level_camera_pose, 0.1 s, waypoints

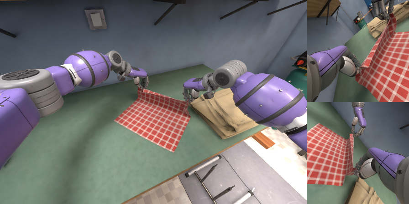R 166 369 428, 8 99 15, -62 -6 78, 0, tips 15 42 123, 21 55 126, 4 56 125, -13 50 122. L -59 389 556, 8 98 15, -86 15 -49, 0, tips 16 -44 123, 21 -58 126, 4 -59 126, -13 -52 121. Base. Head 8 42. Camera 495, 0 67 74, 100 0 0
R542592357508599515438494578000t500500500i500500500m500500500r500500500 L485597389508598515414515451000t500500500i500500500m500500500r500500500 B500500500 E500500

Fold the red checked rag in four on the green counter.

R537593350505600509437496577000t502512494i499490496m500496498r500500499 L482598383505599509411508455000t501490496i499510497m500505497r500499500 E499499
